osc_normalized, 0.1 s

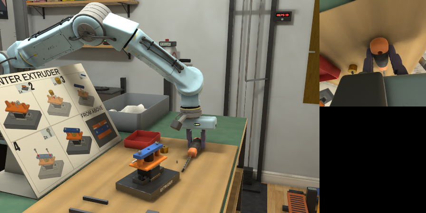R 707 37 28, 7 -1 -100, 100 -1 7, 31. Base. Camera 907 -843 361, -32 92 -23, 94 33 0

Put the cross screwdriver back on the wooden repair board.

[0.000, 0.000, 0.000, 0.000, 0.000, 0.000, 1.00, 0.000, 0.000, 0.000]
